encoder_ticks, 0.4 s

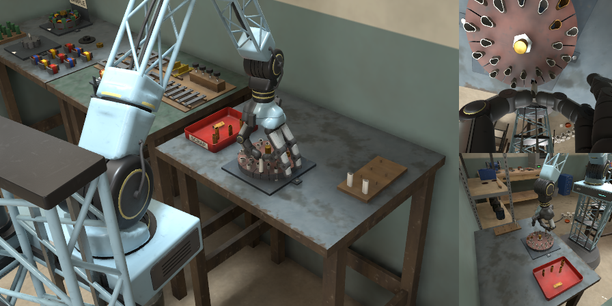R joints -8 40 -3 110 1 38 91, 643 48 904, -14 -3 -99, 5 -100 2, 4, tips 0 -17 159, 30 95 176, 0 10 161, -30 96 176. Torso joints 560. Camera -485 -715 1814, 66 52 -54, 58 -81 -7
1962,2504,2015,3296,2063,2485,3085,4,0,-17,159,30,95,176,0,10,161,-30,96,176,560

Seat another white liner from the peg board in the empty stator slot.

1961,2513,2014,3291,2064,2481,3086,0,0,-8,153,30,95,176,0,-5,151,-30,95,176,560
